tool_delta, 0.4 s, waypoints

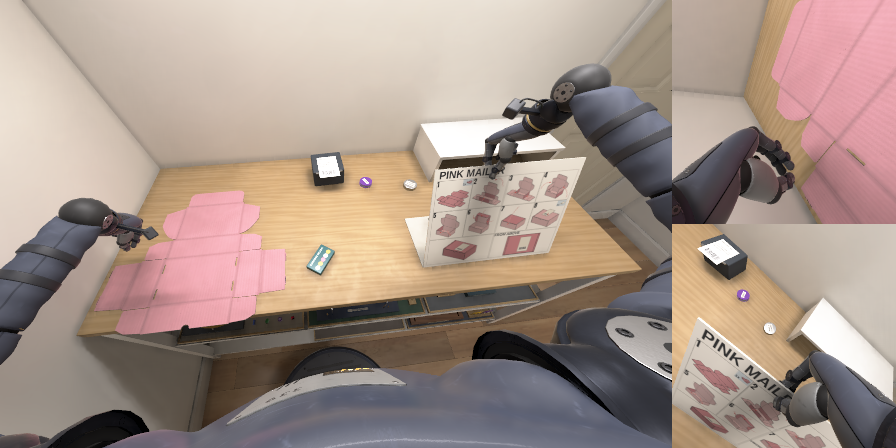R 409 403 453, 6 94 -34, -17 34 92, 0, tips 16 39 124, 24 51 126, 7 50 125, -10 43 56, -22 42 51. L -593 557 322, -47 84 -28, 10 -26 -96, 1, tips 16 -39 123, 23 -55 125, 6 -56 125, -10 -40 66, -21 -39 59. Base. Head -10 55. Camera 1449, 0 81 58, 100 0 0

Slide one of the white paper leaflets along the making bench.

R494499499500499499500t505536480i493480490m497484489r500500500l500500500 L494499508500498500504t500502501i500498501m501498501r500500501l500500501
